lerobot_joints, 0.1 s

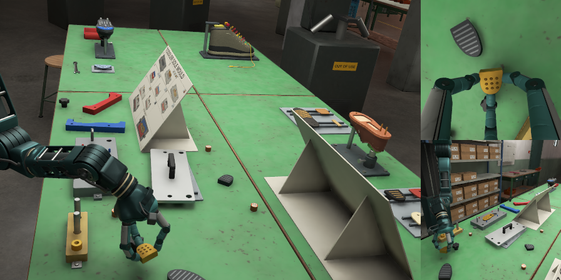R joints 49 16 92 22 -60 146, 439 -355 61, 17 -18 -97, -92 32 -22, 40, tips 0 -30 152, 26 15 152, -21 12 150. Torso joints 773. Base. Camera 204 -1108 746, 40 80 -44, 91 -39 11
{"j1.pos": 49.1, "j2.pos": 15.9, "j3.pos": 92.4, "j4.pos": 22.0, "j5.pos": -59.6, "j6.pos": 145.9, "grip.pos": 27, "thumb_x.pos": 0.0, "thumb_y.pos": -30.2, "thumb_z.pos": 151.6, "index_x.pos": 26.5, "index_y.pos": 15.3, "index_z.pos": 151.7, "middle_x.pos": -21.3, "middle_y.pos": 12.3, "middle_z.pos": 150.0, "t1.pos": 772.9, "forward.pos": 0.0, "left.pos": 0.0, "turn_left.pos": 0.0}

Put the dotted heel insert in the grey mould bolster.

{"j1.pos": 45.8, "j2.pos": 9.2, "j3.pos": 100.2, "j4.pos": 24.8, "j5.pos": -52.9, "j6.pos": 142.5, "grip.pos": 17, "thumb_x.pos": 0.0, "thumb_y.pos": -14.8, "thumb_z.pos": 146.1, "index_x.pos": 8.5, "index_y.pos": 1.3, "index_z.pos": 142.7, "middle_x.pos": -9.5, "middle_y.pos": 5.3, "middle_z.pos": 144.4, "t1.pos": 773.0, "forward.pos": 0.2, "left.pos": 0.0, "turn_left.pos": 0.0}
